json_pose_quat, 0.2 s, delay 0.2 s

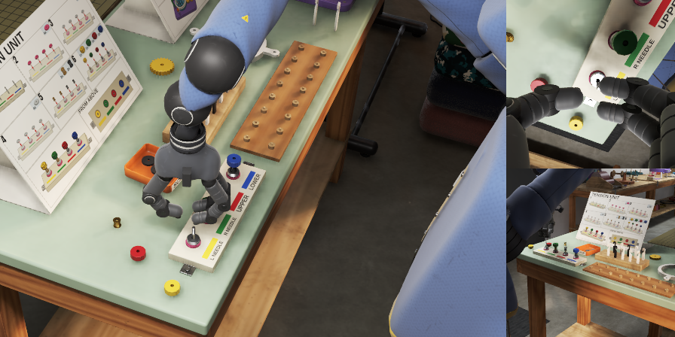R 548 241 948, 0 0 -100, -81 -58 0, 15, tips 0 -20 159, 15 18 160, -15 18 160. Base. Camera -86 1071 2071, 37 -62 -69, -82 -56 6
{"arm": {"position": [0.548, 0.241, 0.948], "rotation": [0.001, -0.889, 0.457, 0.000], "gripper": 0.015, "thumb": [0.000, -0.020, 0.159], "index": [0.015, 0.018, 0.160], "middle": [-0.015, 0.018, 0.160]}, "base": [0.000, 0.000, 0.000]}

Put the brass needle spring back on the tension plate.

{"arm": {"position": [0.634, 0.265, 0.953], "rotation": [-0.003, -0.891, 0.453, 0.000], "gripper": 0.016}}
